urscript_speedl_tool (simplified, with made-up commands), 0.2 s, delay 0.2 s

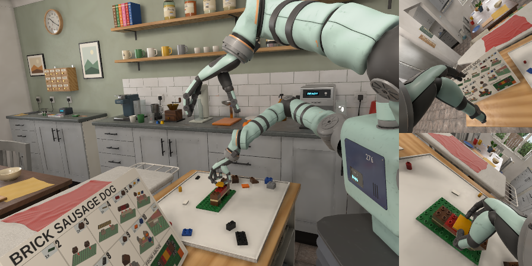R 57 459 1064, 2 96 -27, -89 13 43, 18, tips 13 17 91, 14 56 92, 5 38 55. L 24 86 591, 0 100 0, 100 0 -3, 81, tips 13 10 103, 18 -89 104, 3 -90 105. Base. Camera 1385, -1 22 98, 100 6 0

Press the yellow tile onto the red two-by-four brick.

right: speedl(in_tool([-0.003, 0.009, 0.008, -0.07, 0.10, 0.10]), a=5)
right: rq_move(208)
right: set_thumb([0.000, 0.000, 0.000])
right: set_index([0.000, 0.000, 0.000])
right: set_middle([0.000, 0.000, 0.000])
left: speedl(in_tool([0.000, 0.000, 0.000, 0.00, 0.00, 0.00]), a=5)
left: rq_move(0)
left: set_thumb([0.000, 0.000, 0.000])
left: set_index([0.000, 0.000, 0.000])
left: set_middle([0.000, 0.000, 0.000])
set_base([0.000, 0.000, 0.00])
